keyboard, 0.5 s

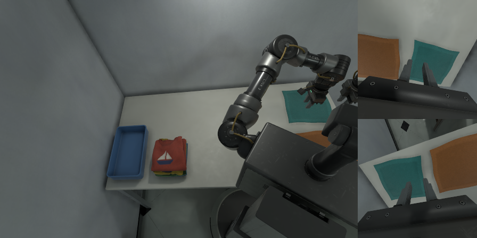R 710 894 618, 0 100 7, -8 7 -99, 30. L 551 894 632, 1 100 7, 8 -7 99, 27. Base. Camera 1074, -12 83 55, 99 14 0

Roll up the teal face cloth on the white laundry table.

R> f46 L> f46
